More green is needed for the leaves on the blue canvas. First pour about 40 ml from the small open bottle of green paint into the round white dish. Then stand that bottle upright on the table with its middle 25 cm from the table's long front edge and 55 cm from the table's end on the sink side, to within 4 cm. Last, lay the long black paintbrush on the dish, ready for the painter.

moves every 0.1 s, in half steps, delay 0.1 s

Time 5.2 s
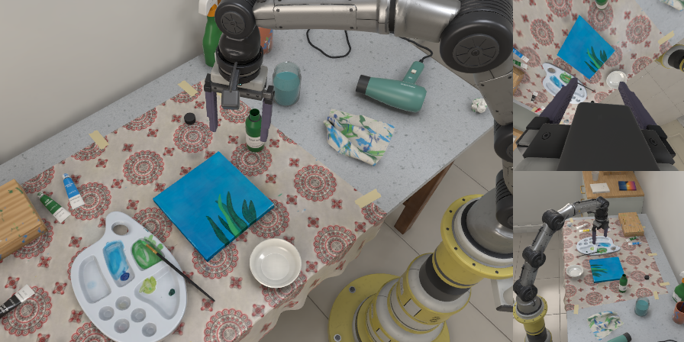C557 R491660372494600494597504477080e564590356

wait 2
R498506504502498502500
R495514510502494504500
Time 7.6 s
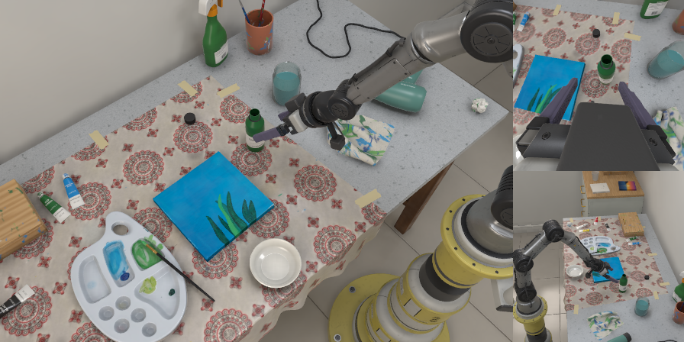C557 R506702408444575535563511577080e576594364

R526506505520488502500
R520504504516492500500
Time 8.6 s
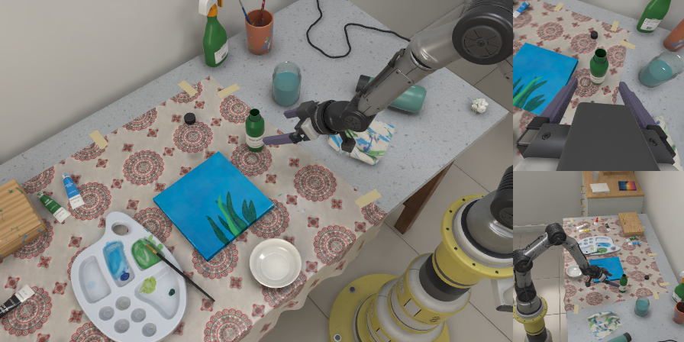C557 R509707411440569540555500583080e575598367

R457548530
R455550530500500500494
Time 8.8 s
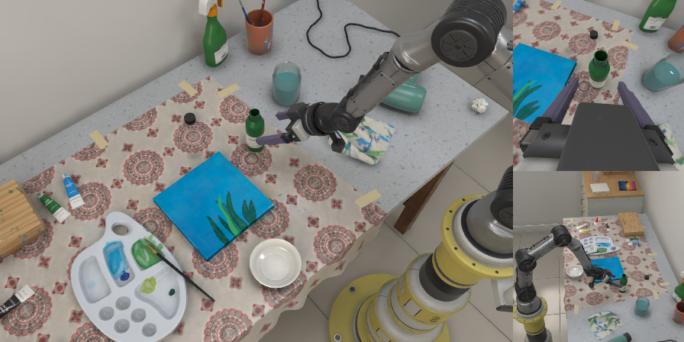C557 R504712414440569540555500583076e570602370

R457548528
R461544526500500500494
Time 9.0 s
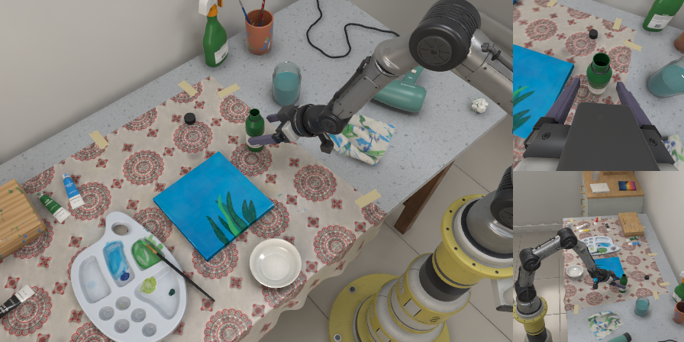C557 R499718418440569540555500583070e565607374

R470534521
R479524514500500502493
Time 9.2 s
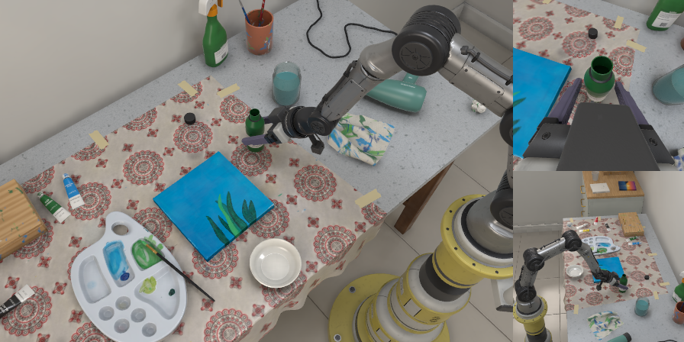C557 R495722420440569540555500583064e561613377

R487512507
hold
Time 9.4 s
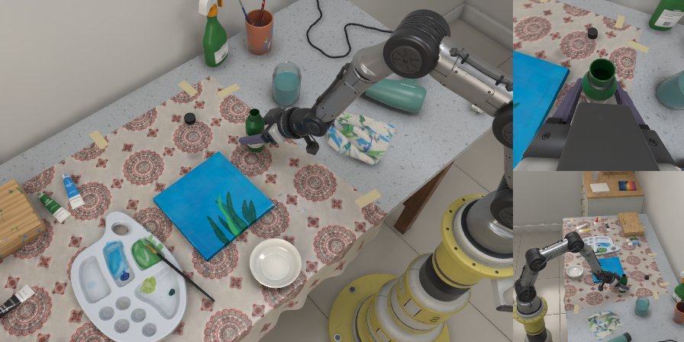C557 R493724422439569540555501583057e558616378

hold
R500500500502500500494
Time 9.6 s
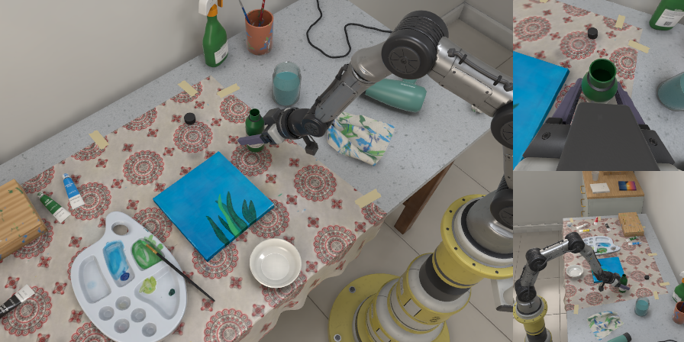C557 R493725422439569540555501583057e558616379

hold
R500500500500500500494
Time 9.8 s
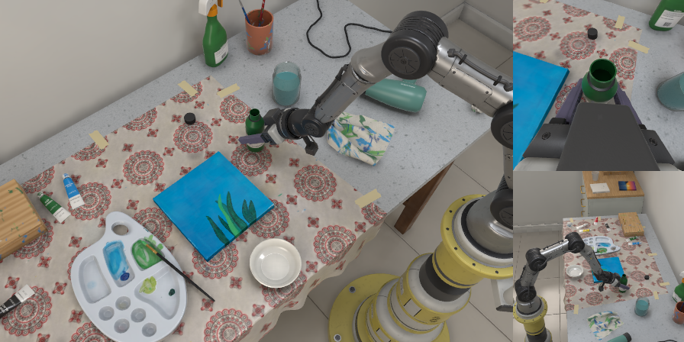C557 R493725422439569540555500583051e558616378

hold
R500498500500500500494
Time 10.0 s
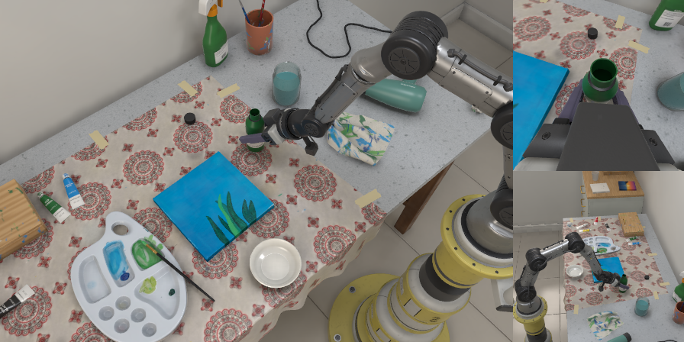C557 R493725422439569540555500583045e558616378

hold
hold
hold
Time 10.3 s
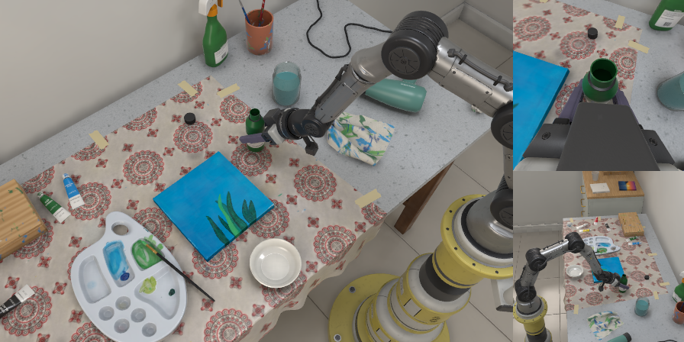C557 R493725422439569540555500583045e558616378

hold
R500480502
R500456498
R503438486502498496500
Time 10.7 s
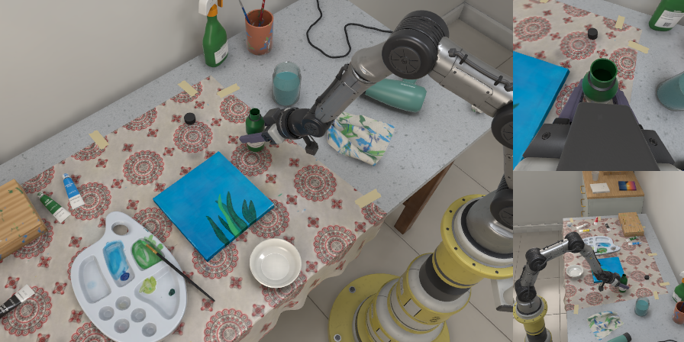C557 R493723422439569540555500583045e559615378

R507432469507494493500
R514454439511486489500
